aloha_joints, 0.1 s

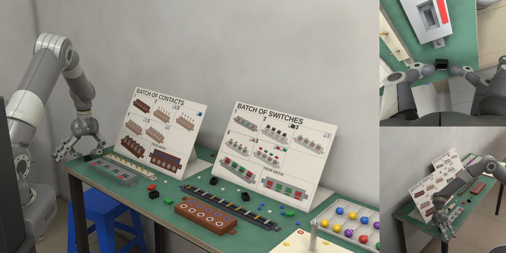R joints 13 45 16 87 -28 60 -130, 674 -15 20, -2 3 -100, -51 86 4, 32, tips 0 -29 158, 30 125 157, 0 26 160, -30 125 157. Torso joints 685. Base. Camera -936 -588 760, 93 8 -35, 8 -100 -1
[0.230, 0.782, 0.279, 1.516, -0.496, 1.048, -2.273, 0.21, 0.000, -0.029, 0.158, 0.030, 0.125, 0.157, 0.000, 0.026, 0.160, -0.030, 0.125, 0.157, 0.685, 0.000, 0.000, 0.000]

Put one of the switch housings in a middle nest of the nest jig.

[0.231, 0.783, 0.279, 1.520, -0.495, 1.040, -2.270, 0.21, 0.000, -0.028, 0.158, 0.030, 0.125, 0.157, 0.000, 0.027, 0.160, -0.030, 0.125, 0.156, 0.685, 0.000, 0.000, 0.000]
